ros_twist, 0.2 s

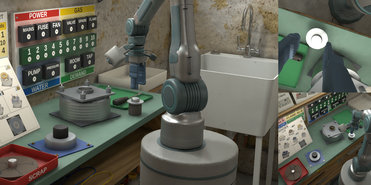R 315 -260 136, 0 0 -100, 9 100 0, 55. Base. Camera -357 1470 632, 34 -90 -27, -93 -36 4

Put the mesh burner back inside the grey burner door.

twist: {linear: {x: 0.024, y: -0.004, z: -0.040}, angular: {x: 0.00, y: 0.00, z: 0.00}}
gripper: {position: 0.055}
cmd_vel: {linear: {x: 0.000, y: 0.000}, angular: {z: 0.00}}
